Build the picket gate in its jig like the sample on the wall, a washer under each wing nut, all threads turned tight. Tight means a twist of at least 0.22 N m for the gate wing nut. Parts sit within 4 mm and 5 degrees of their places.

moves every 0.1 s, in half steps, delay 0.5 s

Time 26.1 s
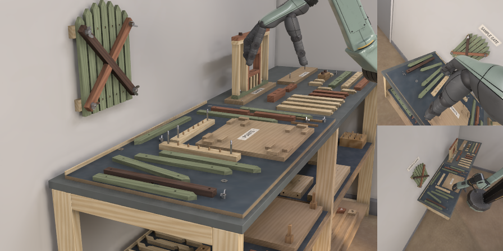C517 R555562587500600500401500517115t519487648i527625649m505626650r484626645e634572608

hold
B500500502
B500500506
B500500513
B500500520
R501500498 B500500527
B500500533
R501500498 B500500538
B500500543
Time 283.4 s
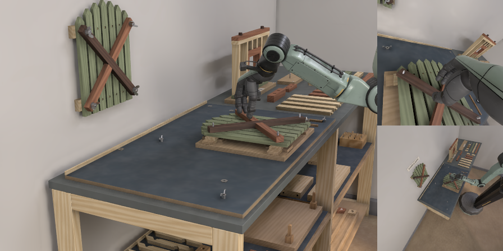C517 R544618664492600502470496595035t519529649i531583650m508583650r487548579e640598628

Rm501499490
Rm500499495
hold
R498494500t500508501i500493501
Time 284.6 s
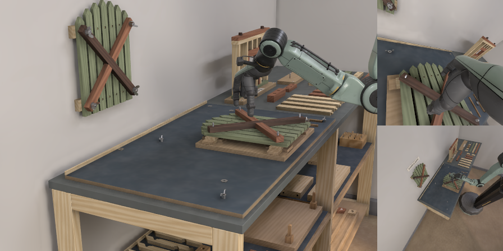C517 R540613663492600502469496595064t519499649i519612650m508553590r487548579e636597628

R432492482510444489500t501506487i502491489
R434494482512444491500t502506490i502491495
R436496483513444493500t502506494i501496498
R438494483513444493500i500497500
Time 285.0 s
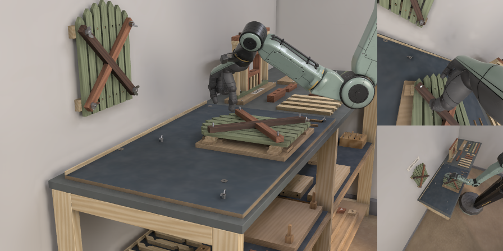C517 R522609659501600504443497582043t519512647i520597644m508553590r487548579e621593629

R438494484515446494500i500498500
R440494482516446498500t500501500i500498500
R440496482516444498500t500503501
R440496482516444500500t500502500i501498499
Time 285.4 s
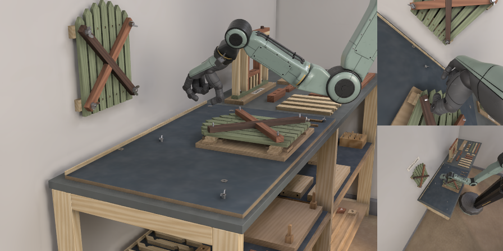C517 R508608656506599514414498551028t522522631i522586631m508553590r487548579e611590630

R440494484515444502500t499500500i500499500
R440494484516444504500t500502500
R438496484516444504500t500501500i500501500
R436496483514444507500t500502500
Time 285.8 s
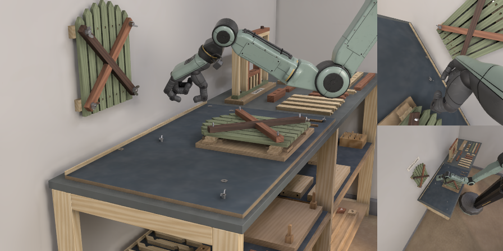C517 R494606652502596528401499512023t522526628i523583631m508553590r487548579e603585631

R432494484513444509500
R430494484513448509500
R430494484509458510500
R433496486506470507500
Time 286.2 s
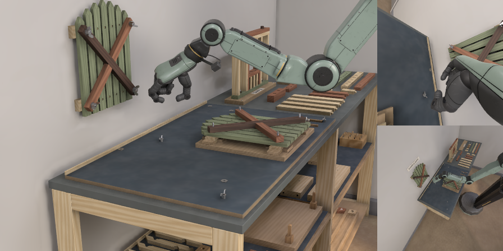C517 R480605649488592538405500470020t522528629i523582630m508553590r487548579e596581632

R446496489503484503500
R465496490
R484498496
hold
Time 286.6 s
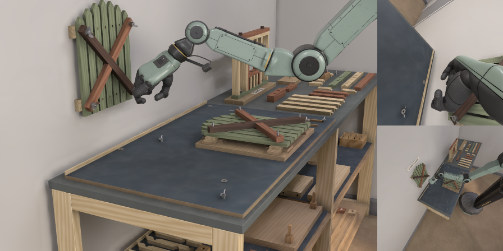C517 R464603645468586539424501435019t522529629i523583630m508553590r487548579e586574635

hold
hold
hold
R500502500
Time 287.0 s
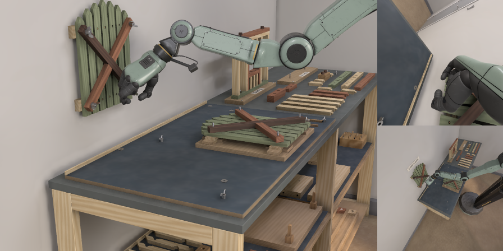C517 R453603643462585537431501428019t522529629i523583630m508553590r487548579e577565636

R500506500
R502516500e502518500
R502530500e502534500
R500542500e500542500
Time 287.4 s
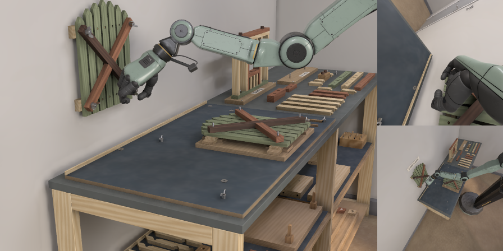C517 R453602643462585537431500428019t522529629i523583630m508553590r487548579e577564636

R498550500e500542502
R500550500e502542501
R500542500e502542501
R500536500e500542500
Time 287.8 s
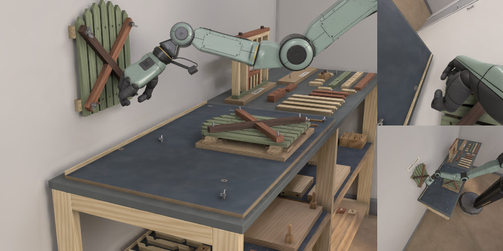C517 R453605643462585537431500428019t522529629i523583630m508553590r487548579e577566636

R500540500e500542500
R500540500e500542502
R500542500e500542502
R500542500e500542502
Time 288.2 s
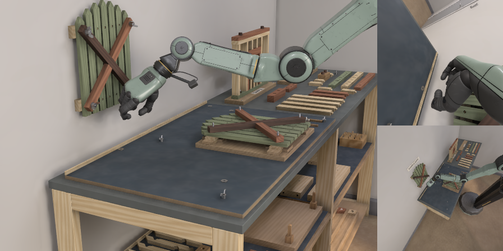C517 R453616643462585537431500428019t522529629i523583630m508553590r487548579e577575636

R500540500e500542500
R500536500e500542500
R500530500e498540500
R500518500e500528500
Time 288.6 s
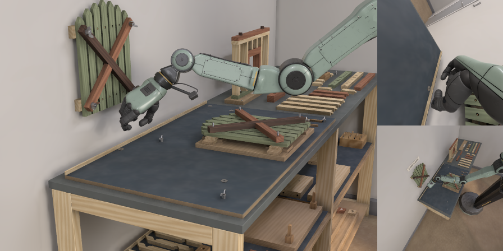C517 R453625643462585537431500428019t522529629i523583630m508553590r487548579e577584636

hold
hold
hold
hold
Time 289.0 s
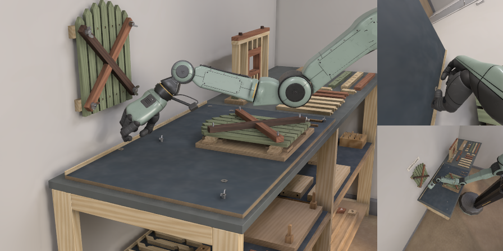C517 R453634643462585537431500428019t522529629i523583630m508553590r487548579e577594636

R484500510
R466496519
R455490526
R453490526
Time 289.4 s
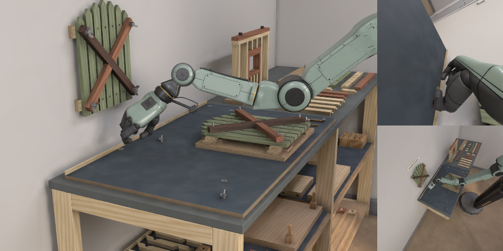C517 R453635643462585537431500428019t522529629i523583630m508553590r487548579e577597636

R458496523
R471508516
R485512508
hold
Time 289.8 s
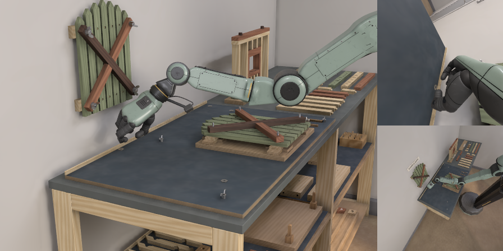C517 R448634646462585537431501428019t522529629i523583630m508553590r487548579e574593637

hold
hold
R502500500
R513492493t500503500i500497500
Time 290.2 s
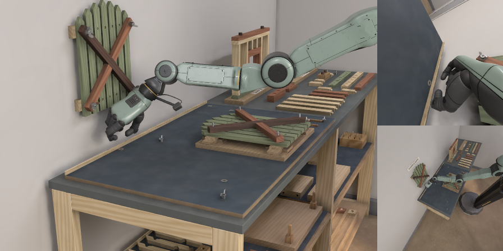C517 R440635650462585537431501428019t522529629i523583630m508553590r487548579e565580641

R527484485t500502500i500498500
R542484487t501506498i501494498m500500497r500500498
R554486495t500501500i500498500m501500500r500500501
R562490507498504500500t500501500i500498500r500500501
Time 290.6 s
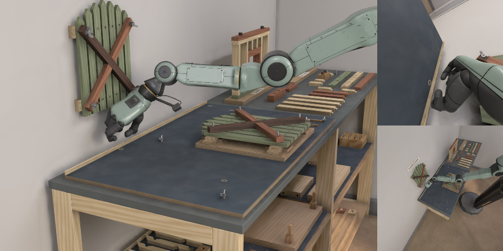C517 R440635650462585537431500428019t522529629i523583630m508553590r487548579e564579641

R571492536495520495500t500505499i500494499m500500499r500500498
R579492561492536492500t500500501i500500501m500500501r500500501
R578492573489548490500t500502500i500498500m499500500r500500499
R572494575487554491500t500498501i500503501m500500502r500500502
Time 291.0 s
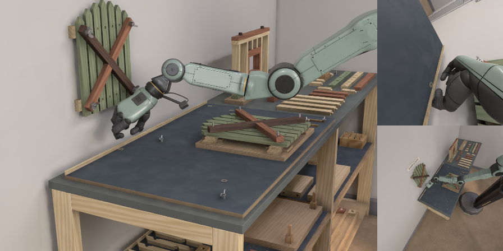C517 R447632648462585537431500428014t522533628i524579629m508553588r487548579e570588639

R566494574485556491500
R564496573485556491500
R564496573486556493500t500499500
R561494571485556498500
